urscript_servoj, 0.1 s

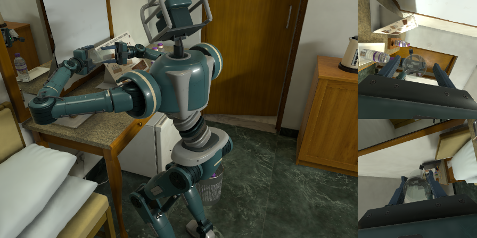R joints 58 37 -52 100 135 -31 30, 510 4 1080, 19 97 11, 1 11 -99, 57. L joints 87 59 -82 112 143 -16 35, 512 72 1092, 42 -90 -8, 0 -8 100, 85. Torso joints 311. Base. Camera -683 867 1580, 54 -66 -53, -77 -63 0
servoj([1.0120, 0.6541, -0.9027, 1.7519, 2.3540, -0.5367, 0.5172]) # right
rq_move(123) # right
servoj([1.5195, 1.0304, -1.4380, 1.9467, 2.4973, -0.2764, 0.6178]) # left
rq_move(58) # left
set_torso([0.311])
set_base([0.000, 0.000, 0.0000])

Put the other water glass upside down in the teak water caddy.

servoj([0.9767, 0.7399, -0.8677, 1.7992, 2.3609, -0.5051, 0.5228]) # right
rq_move(148) # right
servoj([1.4222, 1.0794, -1.3118, 1.9339, 2.4781, -0.3648, 0.6168]) # left
